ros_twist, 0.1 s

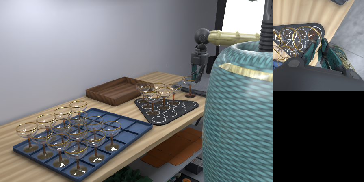R 577 -509 166, 11 2 -99, -98 -15 -11, 11. Camera -215 770 631, 66 -67 -34, -72 -69 -3

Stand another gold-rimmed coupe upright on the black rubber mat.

twist: {linear: {x: -0.007, y: 0.003, z: -0.057}, angular: {x: 0.00, y: 0.00, z: 0.00}}
gripper: {position: 0.000}
